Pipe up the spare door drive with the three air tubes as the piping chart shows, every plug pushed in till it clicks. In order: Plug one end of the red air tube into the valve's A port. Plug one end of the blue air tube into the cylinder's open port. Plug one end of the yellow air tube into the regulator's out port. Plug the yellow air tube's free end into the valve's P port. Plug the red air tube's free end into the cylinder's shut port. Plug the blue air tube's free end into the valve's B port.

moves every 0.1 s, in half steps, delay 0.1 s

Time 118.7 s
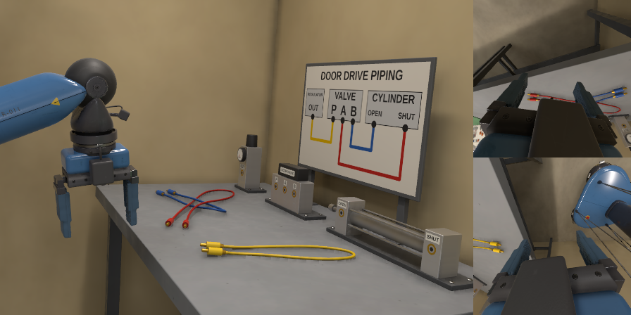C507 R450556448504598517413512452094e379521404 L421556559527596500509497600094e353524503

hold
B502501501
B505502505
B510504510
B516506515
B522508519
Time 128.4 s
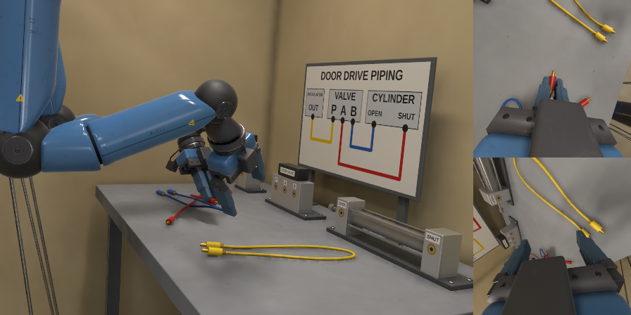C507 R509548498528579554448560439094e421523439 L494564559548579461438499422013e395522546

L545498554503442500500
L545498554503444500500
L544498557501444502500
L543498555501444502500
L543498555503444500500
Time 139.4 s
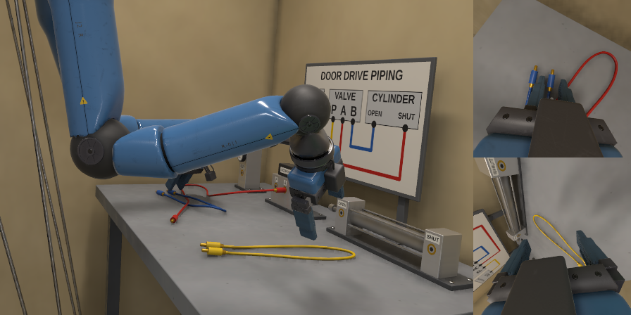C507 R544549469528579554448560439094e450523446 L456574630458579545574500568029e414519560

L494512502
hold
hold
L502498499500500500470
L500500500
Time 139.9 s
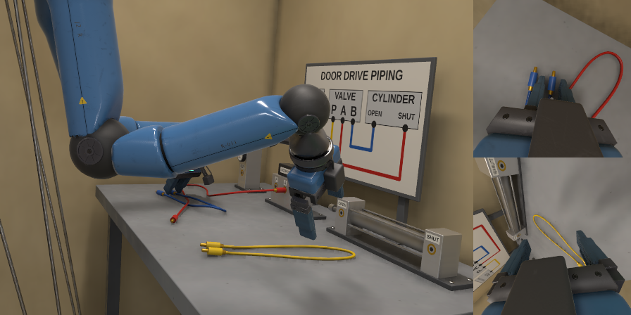C507 R543549469528579554448560439094e450523446 L456575630458579545574500568029e414519560

hold
hold
hold
hold
hold
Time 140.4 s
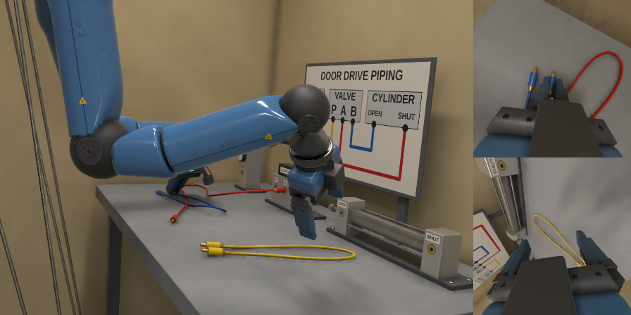C507 R543549469528579554448560439094e450523446 L456575630458579545574500568013e414519560

hold
L501478502500506500500
L503452500500512500500
L510432490500520500500
L520422480500528500500
L538436458500534500500
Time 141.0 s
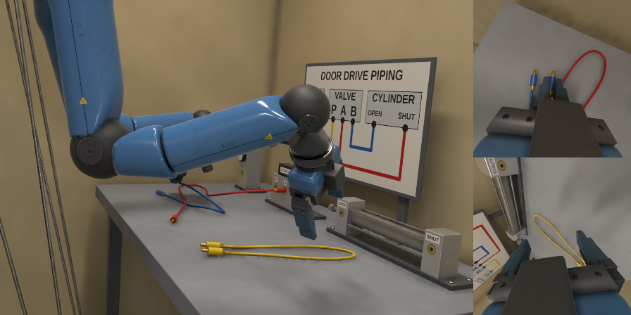C507 R543549469528579554448560439094e450523446 L458562628466579551583500555013e410521557

L556458439500538500500
L566480428501538502500
L569492423500538500500
L569496423500538500500
L568496422498536501500
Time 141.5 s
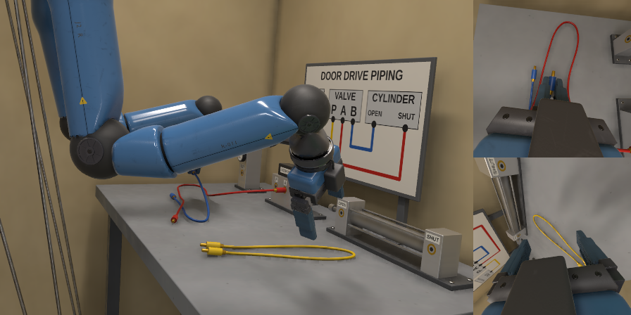C507 R544549469528579554448560439094e450523446 L476555609486579560598500522013e409522550

L568498422497536500500
L570498420499538498500
L570496420499538498500
L570496420499538498500
L570496420500536500500
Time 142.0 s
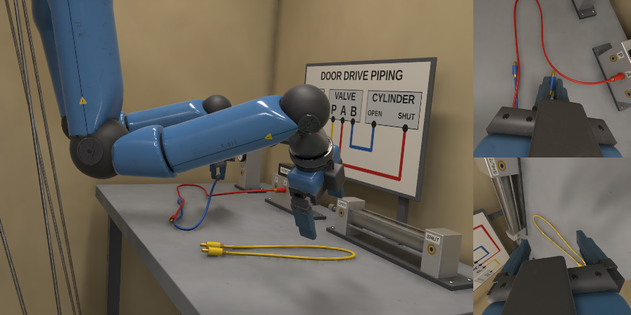C507 R543549469528579554448560439094e450523446 L498554585511579561599500483013e412521546

L569498419498536501500
L569496419497538500500
L569496419499538498500
L569496419500538500500
L567496417500538500500
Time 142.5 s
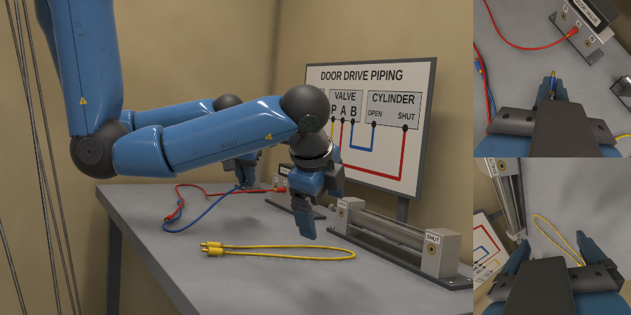C507 R543549469528579554448560439094e450523446 L516554565529579554588501452013e420519542

L567496417497536500500
L567496417497536500500
L567496417500538500500
L567498417500538500500
L569508423499538498500
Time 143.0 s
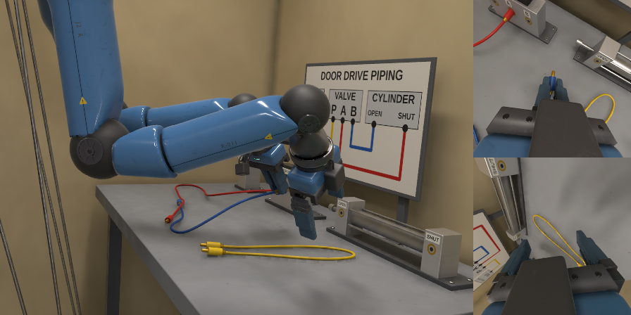C507 R543549469528579554448560439094e450523446 L536553542546579541565501424013e431514536

L570524433497538500500
L565540457497534500500
L558548480499528498500
L548534500500516500500
L537512512500506500500
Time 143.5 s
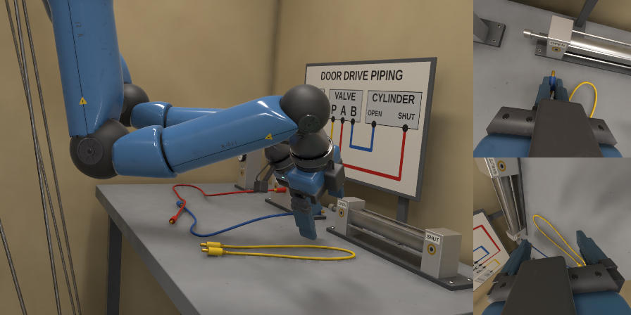C507 R544549469528579554448560439094e450523446 L553562532555579526542501409013e443507534

L519502511
hold
hold
hold
hold
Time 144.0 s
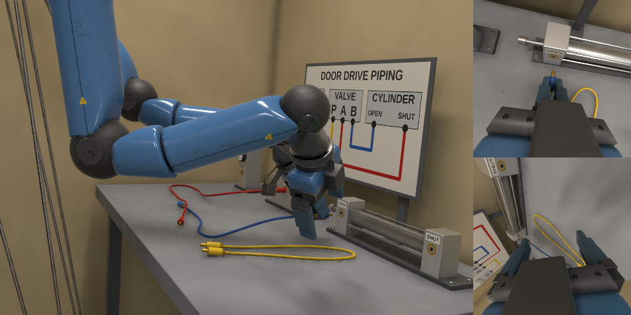C507 R543549469528579554448560439094e450523446 L555563533555579526542500409013e445505534

hold
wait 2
L500498500
hold
L506498505498500501500
L515498513
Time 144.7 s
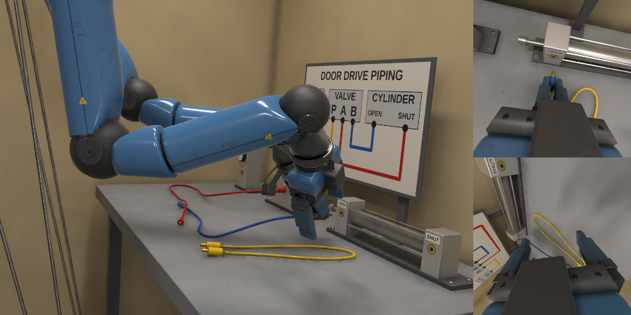C507 R543549468528579554448560439094e450523446 L556563534555580525542500409013e446505534

L522498518498500501500
L522498516
L520498510
L515498506
L512498506
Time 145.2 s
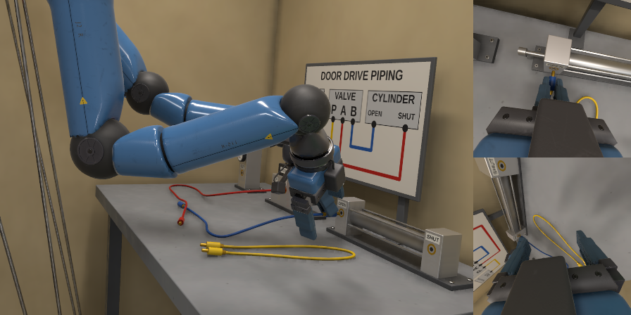C507 R544549469528579554448560439094e450523446 L562562538555580525542500409013e452500535

L513498507
L516498508
L522498508
L523498510
L526496510
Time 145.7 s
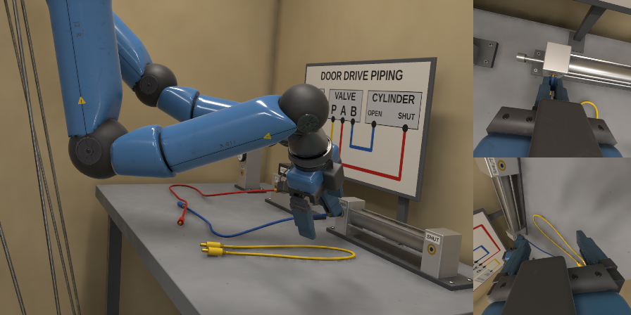C507 R543548468528579554448560439094e450523446 L564563539553581524542500409013e457495536

L527496512
hold
L514498505
L504498502
L500498500
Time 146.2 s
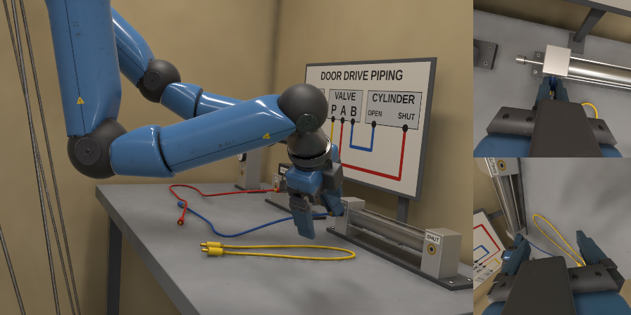C507 R543549469528579554448560439094e450523446 L565562539554581524542500409013e457495536

L500498500
L500498500
hold
hold
hold
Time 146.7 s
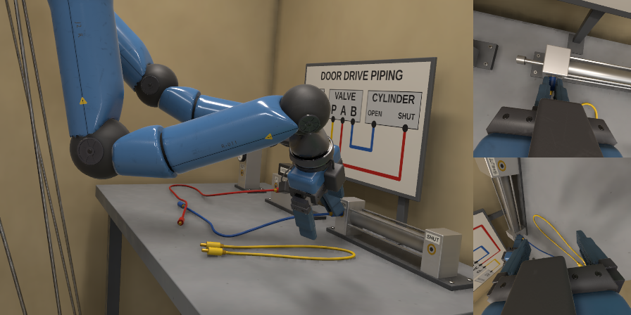C507 R544549469528579554448560439094e451523446 L565562539554580525542500409013e456496536

R499500483 L500500500500500500517
R500500464
R501498449
R501498436 L500498500
R501500436 L493490498
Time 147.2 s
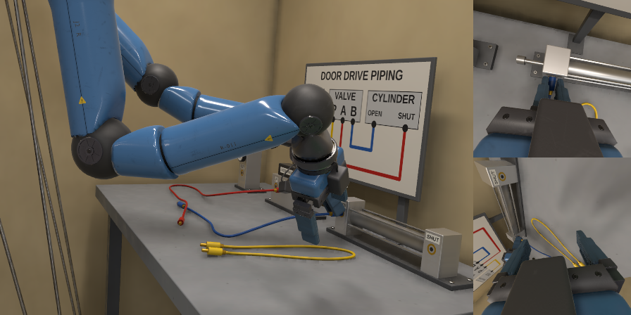C507 R544549458528579554448560439094e452522444 L565562539554580525542500409030e456496536

R500500442 L484480492500502500500
R500498454 L471468482500512500500
R498498468 L458460475500524500500
R498500484 L453474466501548502500
L457490458502572503500
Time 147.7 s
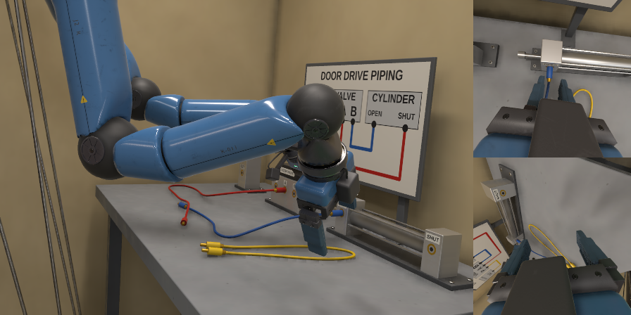C507 R544549447528579555448560439094e455522441 L556555533558581513522500402030e443507537

L458500456502580506500
L458502456501582504500
L457502455501584504500
L454502454501584504500
L451500457501584504500
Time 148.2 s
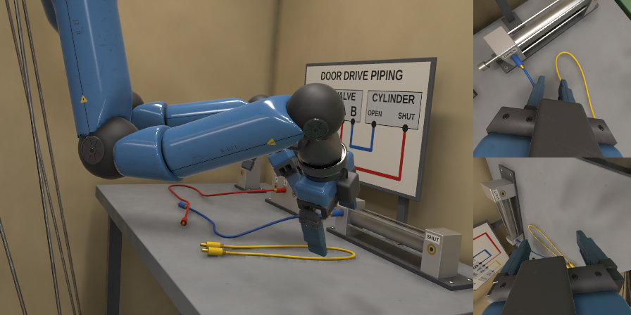C507 R544549447528579554448560439094e455522441 L544555520548583471447501415030e436512542

L450500458501584504500
L448500459502582503500
L448502462502582503500
L449502464504582502500
L450500465506582501500
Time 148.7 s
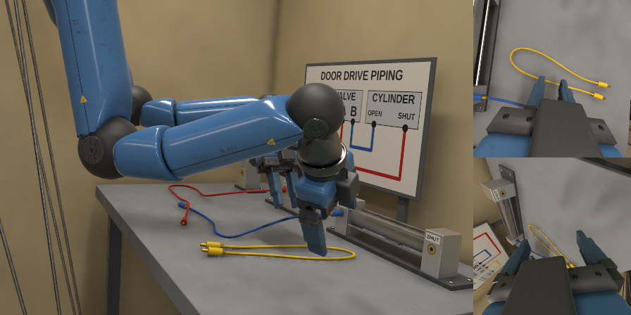C507 R544549447528579554448560439094e455522441 L530555509512585449402501479030e443508543

L450500468504584499500
L448500469504582499500
L449500471504582499500
L449502471506580498500
L449508474506578498500
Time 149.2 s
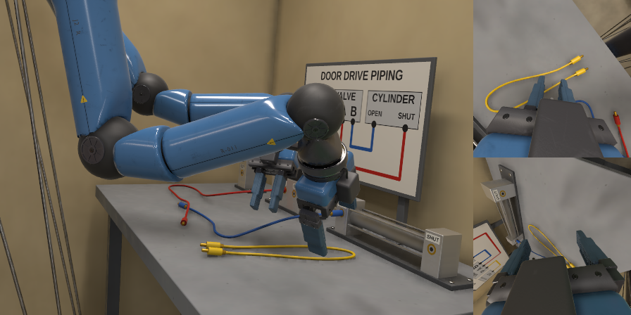C507 R544549447528579554448560439094e455522441 L516556500475588459416502555030e452500536

L450516475504574499500
L450524475503568498500
L453530478503562498500
L461530482502548499500
L472524486500534497500
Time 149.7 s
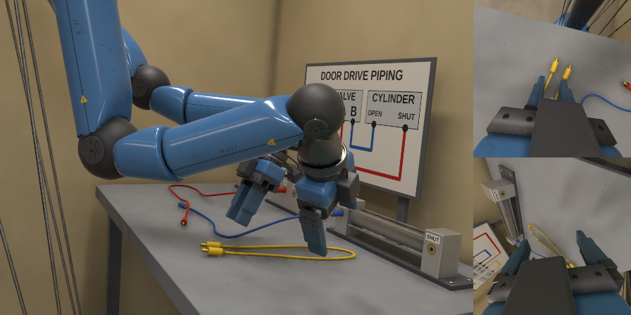C507 R544549447528579554448560439094e455522441 L503563493458589484466500594030e452498527

L485514494500518497500
hold
hold
L501500502
hold
hold
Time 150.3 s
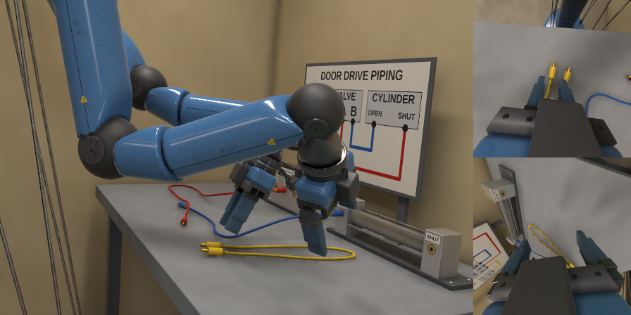C507 R544549447528579554448560439094e455522441 L502565493458590487471501596030e451498525

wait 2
R500500500
R500508500e500510500 L500510500e502508499
R500520500e500522500 L500522500e502520499
R500526500e500528500 L498526501e500528500
R500520500e500522500 L500518500e500522500
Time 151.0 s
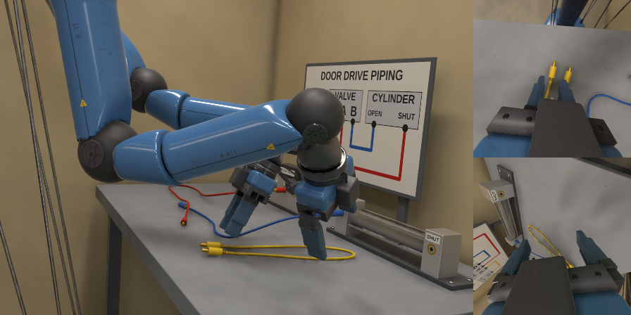C507 R544552447528579554448560439094e455525441 L502568493458590487471501596030e451502525

hold
hold
hold
hold
hold
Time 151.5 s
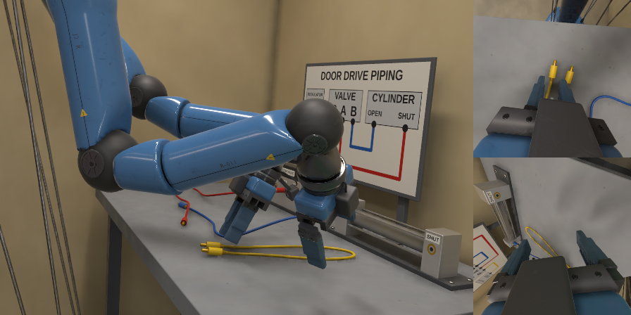C507 R544554447528579554448560439094e455527441 L502569493458590487471501596030e451503525

L494502499499500506500
L490504497497502512500
L488504497497502515500
L486504495497502512500
L485514497497502510500
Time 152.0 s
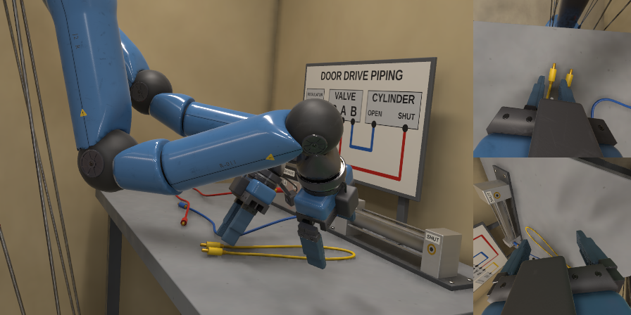C507 R544554447528579554448560439094e455527441 L500570492450586485472500596030e456499524

L484522495498500507500
L486522495
L490518497
L494510499
hold
